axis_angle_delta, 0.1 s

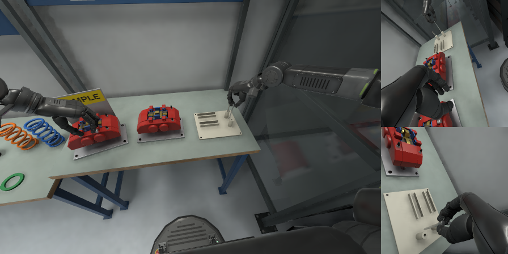R 555 -288 186, 9 -5 -99, 79 61 4, 5, tips 16 36 124, 24 55 125, 7 56 126, -10 42 59, -22 41 54. L 425 298 239, 0 0 -100, -34 94 -1, 20, tips 15 -29 125, 21 -64 126, 4 -64 125, -12 -65 122, -28 -67 109. Base. Head -8 48. Camera 78 -11 604, 65 -9 -75, -14 -99 0

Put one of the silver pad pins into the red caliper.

right position: -1.9 3.4 0.4; rotation: -0.44 -0.77 0.47 9.8; gripper: 0.0; thumb: 0.0 0.5 -0.1; index: -0.1 -0.2 0.0; middle: -0.1 -0.4 -0.1; ring: 0.0 -0.1 0.1; little: 0.0 0.0 0.0
left position: 0.0 0.0 0.0; rotation: -0.82 -0.55 0.16 0.1; gripper: 2.0; thumb: 0.0 0.0 0.0; index: 0.0 0.0 0.0; middle: 0.0 0.0 0.1; ring: 0.0 0.0 0.0; little: 0.0 0.0 0.0
base: 0.0 0.0 0.0
